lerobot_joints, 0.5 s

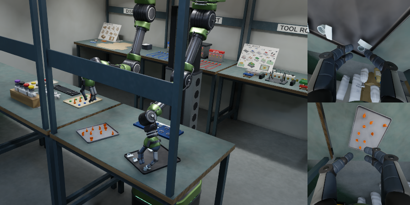R joints -4 16 94 -41 -104 -105, 563 -260 1049, 0 0 -100, -10 100 0, 26, tips 0 -22 145, 12 21 147, -12 21 147. L joints 1 27 46 -37 -64 -67, 660 277 862, 29 -11 -95, -5 99 -13, 26, tips 0 22 146, 12 -21 147, -12 -21 147. Torso joints 800. Base. Camera 1707 1076 1727, -75 -55 -37, -60 80 4
{"right_j1.pos": -3.7, "right_j2.pos": 16.1, "right_j3.pos": 93.9, "right_j4.pos": -41.4, "right_j5.pos": -104.1, "right_j6.pos": -104.6, "right_grip.pos": 20, "right_thumb_x.pos": 0.0, "right_thumb_y.pos": -22.1, "right_thumb_z.pos": 145.2, "right_index_x.pos": 11.5, "right_index_y.pos": 20.7, "right_index_z.pos": 146.8, "right_middle_x.pos": -11.5, "right_middle_y.pos": 20.7, "right_middle_z.pos": 146.8, "left_j1.pos": 1.2, "left_j2.pos": 26.5, "left_j3.pos": 46.0, "left_j4.pos": -37.4, "left_j5.pos": -64.1, "left_j6.pos": -67.2, "left_grip.pos": 21, "left_thumb_x.pos": 0.0, "left_thumb_y.pos": 22.0, "left_thumb_z.pos": 146.0, "left_index_x.pos": 11.5, "left_index_y.pos": -20.9, "left_index_z.pos": 146.9, "left_middle_x.pos": -11.5, "left_middle_y.pos": -21.1, "left_middle_z.pos": 146.8, "t1.pos": 799.7, "forward.pos": 0.0, "left.pos": 0.0, "turn_left.pos": 0.0}

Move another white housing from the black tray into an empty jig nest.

{"right_j1.pos": -3.7, "right_j2.pos": 16.1, "right_j3.pos": 93.9, "right_j4.pos": -41.4, "right_j5.pos": -104.1, "right_j6.pos": -104.6, "right_grip.pos": 21, "right_thumb_x.pos": 0.0, "right_thumb_y.pos": -22.3, "right_thumb_z.pos": 145.2, "right_index_x.pos": 11.5, "right_index_y.pos": 21.1, "right_index_z.pos": 146.9, "right_middle_x.pos": -11.5, "right_middle_y.pos": 21.1, "right_middle_z.pos": 146.9, "left_j1.pos": 1.8, "left_j2.pos": 26.6, "left_j3.pos": 45.6, "left_j4.pos": -37.6, "left_j5.pos": -60.6, "left_j6.pos": -71.2, "left_grip.pos": 15, "left_thumb_x.pos": 0.0, "left_thumb_y.pos": 15.9, "left_thumb_z.pos": 144.0, "left_index_x.pos": 11.5, "left_index_y.pos": -17.0, "left_index_z.pos": 145.9, "left_middle_x.pos": -11.5, "left_middle_y.pos": -17.1, "left_middle_z.pos": 145.8, "t1.pos": 799.7, "forward.pos": 0.1, "left.pos": 0.0, "turn_left.pos": 0.0}
